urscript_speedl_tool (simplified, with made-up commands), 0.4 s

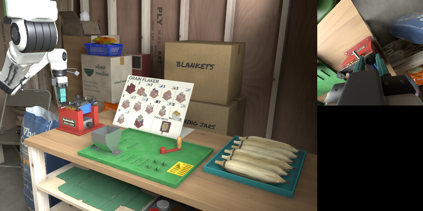R -505 380 1446, 1 100 0, -58 0 81, 36. Base. Camera 544, 0 27 96, 100 -2 0

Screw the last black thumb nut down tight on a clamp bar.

speedl(in_tool([0.000, 0.001, -0.001, 0.00, 0.00, -0.01]), a=5)
rq_move(250)
set_base([0.000, 0.000, 0.000])
